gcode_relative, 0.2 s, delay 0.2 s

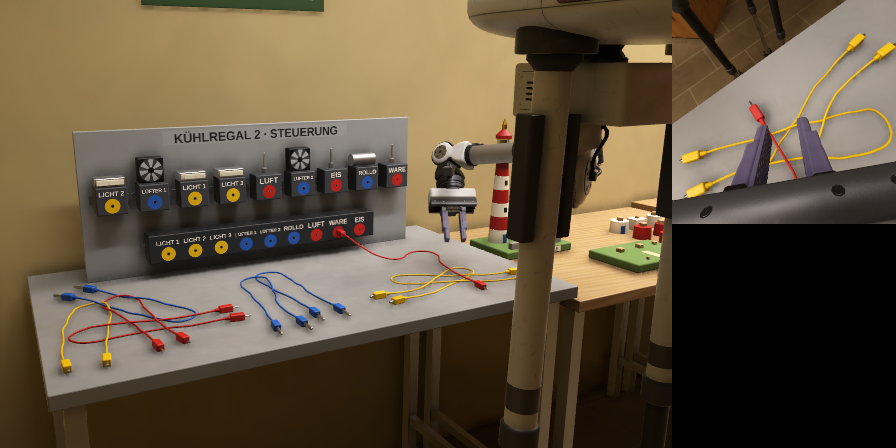R 675 -146 108, -58 31 -75, 46 89 1, 28. Base. Camera -535 809 508, 86 -45 -24, -46 -89 0

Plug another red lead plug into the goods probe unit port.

G91 G1 X-18.3 Y-6.9 Z-11.8 A0.4 B-0.3 C8.2 S27.9
